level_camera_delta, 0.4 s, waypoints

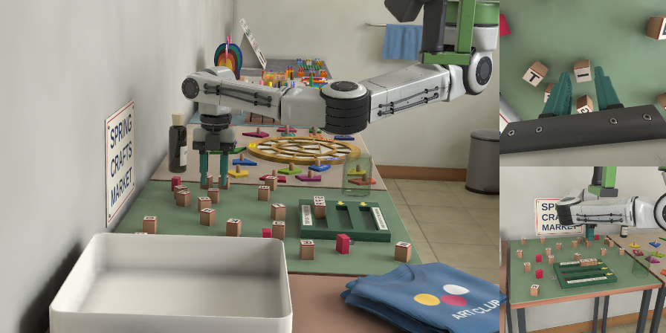R -69 453 1726, 0 100 0, 100 0 -7, 35. Base. Camera 508, 1 24 97, 100 -3 0

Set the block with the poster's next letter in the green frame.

R501526500500500500500 B500500500
